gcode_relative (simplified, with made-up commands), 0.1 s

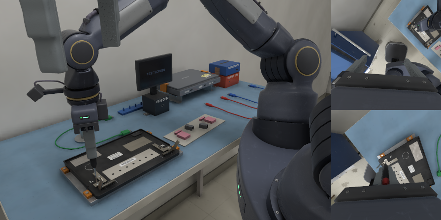R 502 57 124, 1 0 -100, 47 -88 0, 15. L 366 256 391, 0 0 -100, 0 -100 0, 110. Base. Camera 230 501 435, 20 -89 -40, -98 -21 -2

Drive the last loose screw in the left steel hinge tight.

T1 G91 G1 X0.0 Y0.0 Z0.0 A0.0 B0.0 C-12.2 S0.0
